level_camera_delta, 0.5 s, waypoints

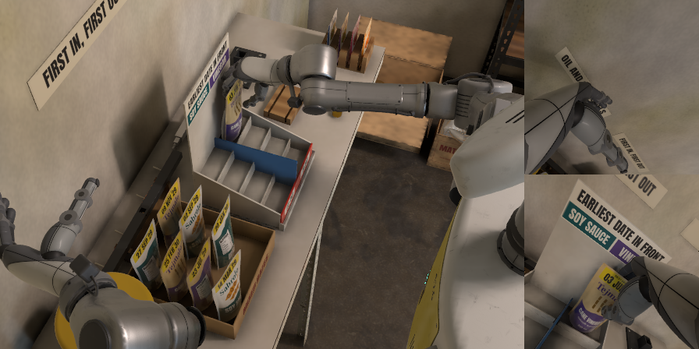R -51 1081 1054, -35 93 13, -87 -38 32, 27, tips 15 29 134, 25 73 135, 6 72 135, -12 73 131. L -272 655 471, -9 -2 100, 97 -24 8, 104, tips 9 10 133, 25 -112 135, 7 -113 135, -11 -113 131. Base. Camera 1294, 0 79 61, 100 0 0

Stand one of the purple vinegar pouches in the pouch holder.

R495433489500500499509t499496500i500503500m500508500r500504500 L500500500500500500500 B500500500
